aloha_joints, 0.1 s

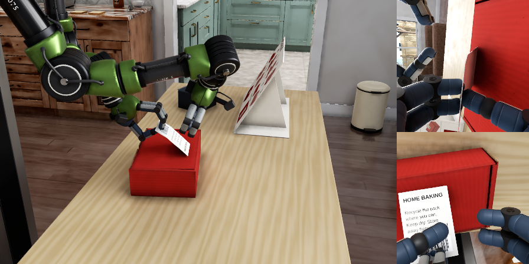R joints -11 20 81 40 -109 121, 495 -81 157, -39 -10 -92, -1 -99 12, 29, tips 0 -23 129, 12 23 131, -12 23 131. L joints -54 -11 108 -18 -83 53, 429 -29 143, 89 -1 -46, -46 2 -89, 0, tips 0 6 129, 12 -7 130, -12 -7 130. Torso joints 719. Base. Camera 573 -1066 600, -4 91 -41, 100 5 0
[-0.939, -0.198, 1.887, -0.318, -1.456, 0.918, 0.00, 0.000, 0.006, 0.129, 0.012, -0.007, 0.130, -0.012, -0.007, 0.130, -0.184, 0.349, 1.417, 0.690, -1.905, 2.117, 0.23, 0.000, -0.023, 0.129, 0.012, 0.023, 0.131, -0.012, 0.023, 0.131, 0.719, 0.000, 0.000, 0.000]

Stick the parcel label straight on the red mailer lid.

[-0.886, -0.166, 1.880, -0.180, -1.566, 0.844, 0.00, 0.000, 0.002, 0.127, 0.012, -0.003, 0.127, -0.012, -0.003, 0.127, -0.229, 0.320, 1.399, 0.684, -1.842, 2.122, 0.23, 0.000, -0.023, 0.129, 0.012, 0.023, 0.131, -0.012, 0.023, 0.131, 0.719, 0.000, 0.000, 0.000]
